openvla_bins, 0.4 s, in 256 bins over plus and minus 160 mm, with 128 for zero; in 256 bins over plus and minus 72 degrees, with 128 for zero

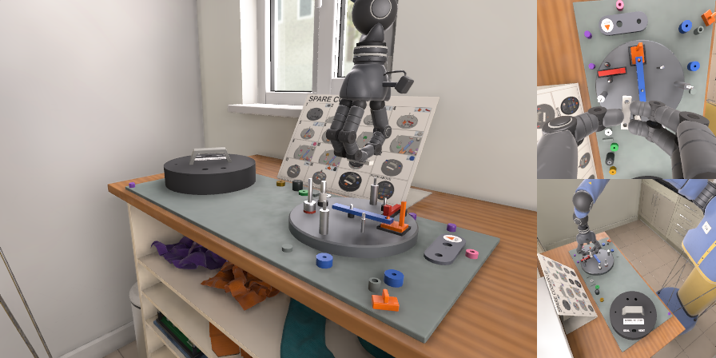R 181 -40 654, -2 96 26, -80 14 -58, 6, tips 0 -15 159, 15 13 160, -15 13 160. Base. Camera 278, -1 -96 -27

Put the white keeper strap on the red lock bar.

176 162 123 127 112 123 0 128 128 128 128 128 128 128 128 128 128 128 128
